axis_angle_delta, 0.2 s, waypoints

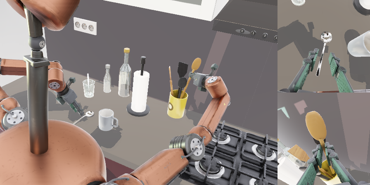R 936 4 290, 60 75 -28, 73 -65 -18, 11. L 449 389 78, 47 3 -88, 6 -100 0, 36. Camera -228 -565 897, 67 54 -51, 66 -74 8

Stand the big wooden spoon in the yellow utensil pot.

right position: 0.7 0.4 -8.2; rotation: -0.38 0.93 0.05 1.8; gripper: 0.1
left position: 0.0 0.0 0.1
